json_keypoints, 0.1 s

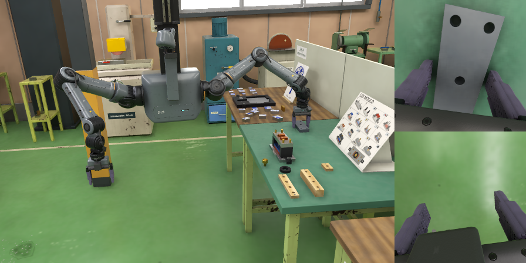R 363 -393 782, 0 0 -100, 0 -100 0, 94. L 15 784 835, 0 0 -100, -14 -99 0, 76. Base. Camera 1852 -91 1574, -93 11 -36, 14 99 -4
{"right": {"points": [363.0, -393.4, 902.3, 363.0, -336.4, 782.3, 363.0, -450.4, 782.3]}, "left": {"points": [14.6, 783.7, 955.3, 8.1, 736.6, 835.2, 21.5, 831.4, 835.5]}, "base": [0.0, 0.0, 0.000]}

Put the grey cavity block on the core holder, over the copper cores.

{"right": {"points": [362.9, -393.4, 902.3, 362.9, -336.4, 782.3, 362.9, -450.4, 782.3]}, "left": {"points": [14.0, 784.3, 955.4, 10.2, 757.0, 835.3, 18.1, 812.3, 835.5]}, "base": [0.2, 0.0, 0.000]}
